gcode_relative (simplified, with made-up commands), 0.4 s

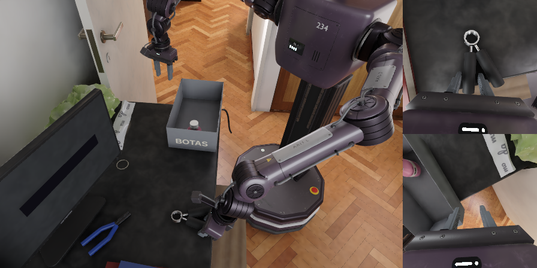R 436 -407 162, 0 0 -100, 36 -93 0, 47. L 677 139 17, 18 -34 -92, -88 -47 0, 38. Camera 927 414 813, -44 -53 -73, -77 64 1

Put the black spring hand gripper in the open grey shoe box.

T2 G91 G1 X0.0 Y0.0 Z0.0 A0.0 B0.0 C0.0 S20.3
